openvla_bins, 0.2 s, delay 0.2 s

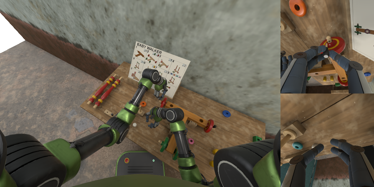R 61 198 776, -33 62 71, 60 72 -35, 16, tips 0 -17 146, 12 16 147, -12 15 147. L 151 23 825, 15 72 68, 83 -47 30, 6, tips 0 12 145, 12 -11 147, -12 -11 146. Base. Head 0 57. Camera 841, 0 -54 -84

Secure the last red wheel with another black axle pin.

128 128 128 128 128 128 31 128 128 128 128 128 128 128 128 128 128 128 128 128 128 128 0 128 129 128 128 127 129 128 127 128 128 128 128 128 128
